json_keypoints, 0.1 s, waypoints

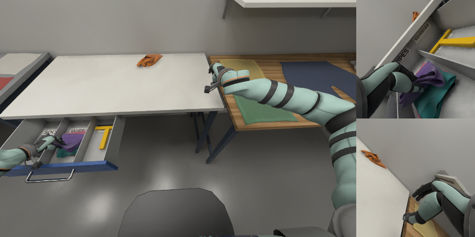R 624 -185 967, 50 0 -87, 87 1 50, 44, tips 12 11 104, 18 67 106, 3 67 105. L 421 564 729, 17 -2 -98, -98 12 -17, 0, tips 14 -32 106, 20 -44 106, 5 -44 106. Base. Head -3 45. Camera 164 -3 1310, 57 -4 -82, -5 -100 1
{"right": {"points": [563.9, -185.3, 1071.4, 596.3, -185.6, 951.5, 651.6, -185.0, 983.5], "thumb": [12.1, 10.9, 104.3], "index": [18.2, 67.3, 105.7], "middle": [3.1, 67.3, 105.5]}, "left": {"points": [400.2, 566.5, 847.6, 411.0, 564.9, 727.7, 430.6, 562.5, 731.1], "thumb": [13.5, -31.8, 106.3], "index": [19.6, -43.5, 106.0], "middle": [5.2, -44.3, 106.5]}, "base": [0.0, 0.0, 0.000], "head": [-0.052, 0.787]}

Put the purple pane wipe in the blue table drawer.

{"right": {"points": [563.4, -186.9, 1071.0, 596.2, -186.1, 951.3, 651.6, -185.7, 983.6], "thumb": [12.3, 10.6, 104.3], "index": [18.2, 67.5, 105.7], "middle": [3.2, 66.5, 105.4]}, "left": {"points": [400.3, 566.6, 847.7, 411.0, 565.0, 727.8, 430.6, 562.6, 731.2], "thumb": [13.0, -35.9, 103.3], "index": [17.2, -45.8, 105.0], "middle": [4.0, -45.2, 104.5]}, "base": [-0.9, -0.2, 0.000], "head": [-0.046, 0.787]}
